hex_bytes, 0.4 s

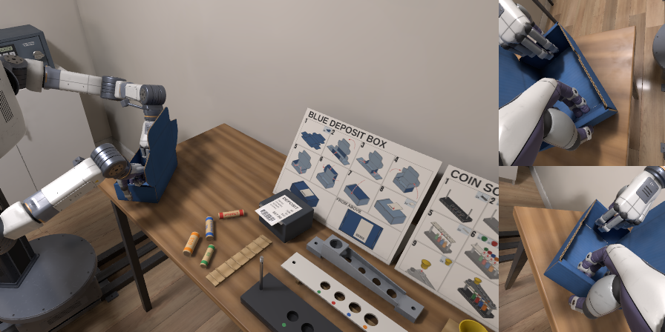R -376 733 884, 0 100 0, 11 0 99, 29, tips 15 24 125, 24 68 125, 6 67 125, -10 40 66, -22 39 59. L -355 730 1089, 3 97 24, 12 -24 96, 18, tips 15 -31 124, 23 -64 125, 7 -66 125, -10 -42 60, -22 -40 54. Base. Camera 1553, 0 58 81, 100 0 0

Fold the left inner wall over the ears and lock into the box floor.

800800800800800800BB380180C8027FE7F07FC8008008008008008008008008007FE8007E39AE7FD803FF08067C97E98008247F27FC81E7E48027FF7F37FA7F97EF800800800
